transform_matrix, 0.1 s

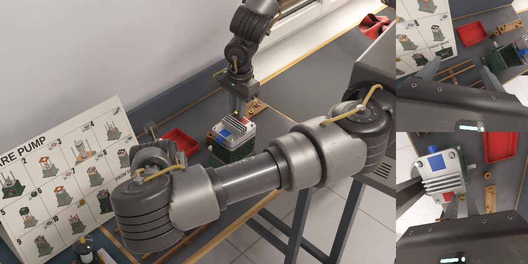R 476 1 213, 0 0 -100, 99 -15 0, 19. L 519 280 196, 48 -46 -75, -69 -72 0, 94. Camera -101 934 1128, 45 -59 -67, -79 -61 0
right matrix: 0.151 0.989 0.003 0.476 0.989 -0.151 -0.002 0.001 -0.001 0.003 -1.000 0.213; gripper: 0.019
left matrix: 0.539 -0.693 0.478 0.519 -0.517 -0.721 -0.462 0.280 0.665 0.002 -0.747 0.196; gripper: 0.094

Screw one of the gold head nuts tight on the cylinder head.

right matrix: -0.017 1.000 0.003 0.475 1.000 0.017 -0.002 -0.001 -0.002 0.003 -1.000 0.212
left matrix: 0.539 -0.694 0.478 0.519 -0.518 -0.720 -0.461 0.280 0.664 0.002 -0.748 0.196
